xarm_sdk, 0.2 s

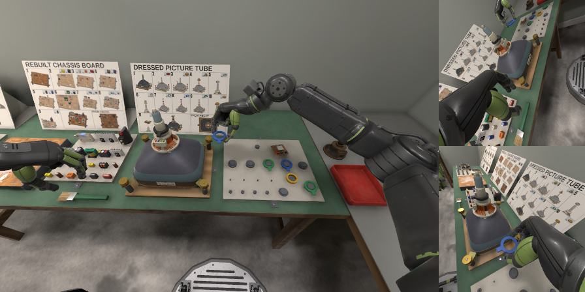R 489 14 165, -35 36 -87, 71 71 1, 25, tips 15 18 124, 15 72 125, 7 44 67, -10 41 60, -22 40 54. L 305 390 169, 1 1 -100, -70 71 0, 41, tips 15 -19 124, 24 -75 125, 7 -75 125, -10 -40 66, -22 -40 59. Base. Head 2 47. Camera 101 4 525, 68 2 -73, 3 -100 0
right.set_servo_cartesian([488.9, 14.3, 164.5, 179.5, -29.8, 135.4])
right.set_gripper_position(223)
right.move_thumb(15.0, 17.8, 124.0)
right.move_index(14.9, 71.8, 125.1)
right.move_middle(6.6, 44.0, 66.8)
right.move_ring(-10.2, 41.4, 59.6)
right.move_little(-21.6, 40.3, 54.2)
left.set_servo_cartesian([304.9, 389.8, 168.9, -180.0, 0.6, -135.5])
left.set_gripper_position(363)
left.move_thumb(14.8, -19.1, 124.3)
left.move_index(23.6, -75.0, 125.3)
left.move_middle(6.7, -75.1, 125.1)
left.move_ring(-10.0, -39.9, 65.7)
left.move_little(-21.6, -39.6, 59.2)
base.move(0.0, 0.0, 0.0)
head.move(1.8, 47.0)

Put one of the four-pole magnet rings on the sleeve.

right.set_servo_cartesian([485.0, 42.0, 208.9, 179.4, -29.9, 135.4])
right.set_gripper_position(86)
right.move_thumb(15.5, 22.2, 124.2)
right.move_index(15.5, 67.5, 124.6)
right.move_ring(-10.3, 41.5, 60.1)
right.move_little(-21.4, 39.9, 54.7)
left.set_servo_cartesian([304.8, 389.5, 169.0, -179.9, 0.6, -135.5])
left.move_thumb(14.8, -18.9, 124.3)
left.move_index(23.5, -75.1, 125.2)
left.move_middle(6.7, -75.2, 125.1)
left.move_little(-21.6, -39.7, 59.0)
